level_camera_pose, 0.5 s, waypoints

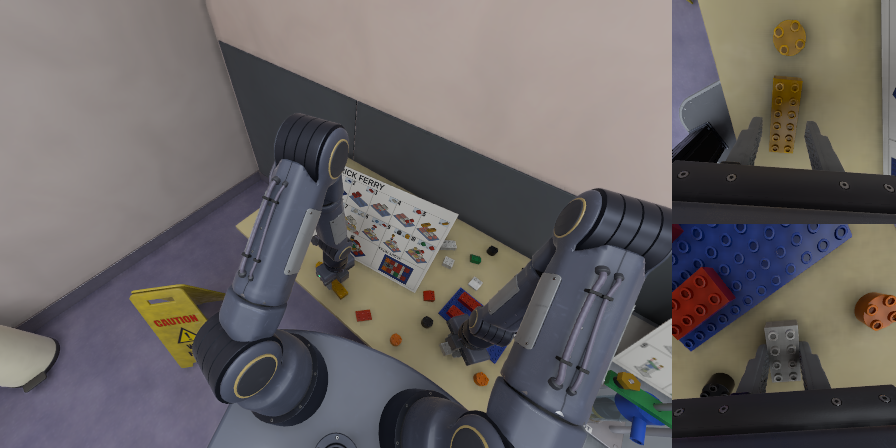R 339 808 154, 0 100 0, 22 0 -98, 31. L -2 780 346, 0 100 -1, 80 0 61, 46. Base. Camera 828, 0 81 59, 100 0 0
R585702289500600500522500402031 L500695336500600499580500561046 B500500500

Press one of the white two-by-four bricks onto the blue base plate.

R590692292500600500501500400021
